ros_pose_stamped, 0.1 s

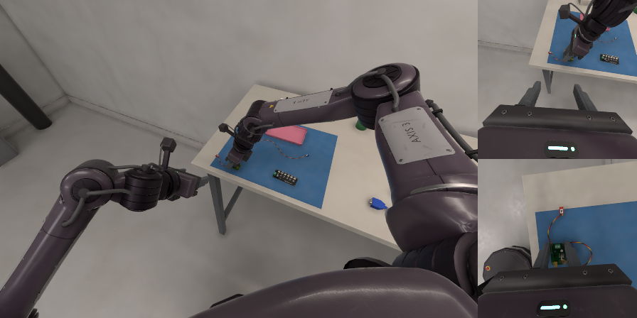R 609 -168 15, 25 24 -94, 70 -72 0, 29. L 486 -17 159, 52 -46 -72, -65 -76 0, 66. Camera 129 -27 632, 61 -22 -77, -34 -94 0
right_pose: {position: {x: 0.6089, y: -0.1682, z: 0.0153}, orientation: {x: -0.913, y: -0.369, z: -0.163, w: 0.066}}
right_gripper: {position: 0.0291}
left_pose: {position: {x: 0.4863, y: -0.0166, z: 0.1591}, orientation: {x: 0.869, y: -0.323, z: 0.350, w: 0.132}}
left_gripper: {position: 0.0659}

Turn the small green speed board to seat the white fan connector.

right_pose: {position: {x: 0.6089, y: -0.1682, z: 0.0152}, orientation: {x: -0.913, y: -0.369, z: -0.163, w: 0.066}}
right_gripper: {position: 0.0246}
left_pose: {position: {x: 0.4864, y: -0.0166, z: 0.1590}, orientation: {x: 0.869, y: -0.323, z: 0.349, w: 0.132}}
